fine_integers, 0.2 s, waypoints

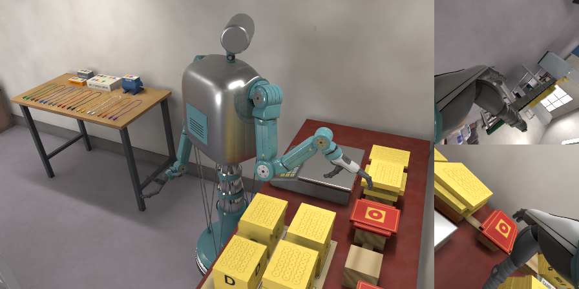R 174 -568 1002, 1 -2 -100, 47 -88 2, 96, tips 15 -36 106, 22 130 107, 4 131 108. L -379 236 740, -92 2 39, 39 1 92, 96, tips 15 12 123, 21 -106 124, 4 -106 125. Base. Camera -810 -1246 1933, 43 72 -54, 83 -55 -7
17379,-56834,100164,30279,7555,19,9600,1504,-3606,10602,2152,12962,10715,399,13064,10795,-37926,23639,73962,8879,-9275,-13709,9600,1517,1197,12310,2120,-10566,12424,411,-10619,12530,0,0,0

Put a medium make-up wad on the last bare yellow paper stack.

22871,-57299,99928,30241,7586,65,9600,1508,-3623,10563,2140,12965,10740,406,13086,10786,-37932,23637,73952,8881,-9280,-13712,9600,1517,1197,12310,2120,-10566,12424,411,-10619,12530,13,6,-1
